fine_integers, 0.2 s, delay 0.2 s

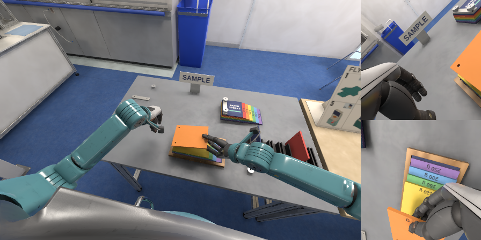R 430 -15 108, 50 86 -8, -6 -7 -100, 0, tips 17 38 124, 23 53 125, 5 54 125. L 447 196 110, 0 0 -100, -100 1 0, 29, tips 15 -25 125, 21 -69 125, 4 -69 126. Base. Camera 104 16 636, 60 13 -79, 21 -98 0
42980,-1522,10755,-16095,4443,-3860,40,1721,3822,12441,2291,5288,12492,504,5435,12472,44706,19624,11011,22123,-22297,-25,2937,1529,-2458,12467,2103,-6874,12497,428,-6916,12581,0,0,0

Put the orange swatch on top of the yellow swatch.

43019,-1600,9912,-15957,4312,-4530,0,2090,6530,11204,1938,3544,11657,503,4549,12031,44704,19637,11032,22122,-22297,-23,2943,1538,-2376,12394,2101,-6894,12501,428,-6908,12584,11,9,2
